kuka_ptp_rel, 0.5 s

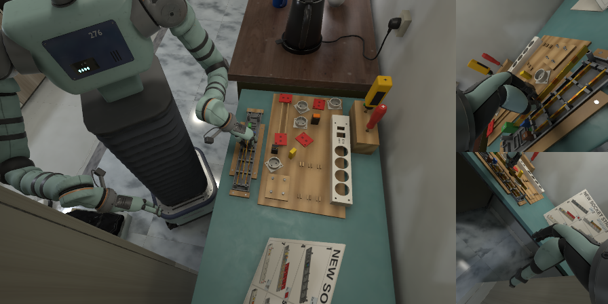R joints 34 29 -38 101 75 -82 12, 438 -51 109, 0 0 -100, 47 88 0, 81, tips 13 -10 103, 18 89 104, 3 90 105. L joints -3 24 -14 124 27 -127 114, 342 335 70, 2 8 -100, -55 -83 -8, 0, tips 13 -34 104, 17 -45 105, 3 -44 105. Torso joints 369. Base. Camera 769 163 819, -50 12 -86, 38 92 -9

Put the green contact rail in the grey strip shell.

R: PTP_REL {A1 -0.11, A2 0.02, A3 0.00, A4 0.04, A5 -0.07, A6 0.07, A7 -0.07}
L: PTP_REL {A1 -0.60, A2 1.03, A3 -2.03, A4 -2.09, A5 -1.95, A6 3.38, A7 1.01}
L: GRIP(0.2)
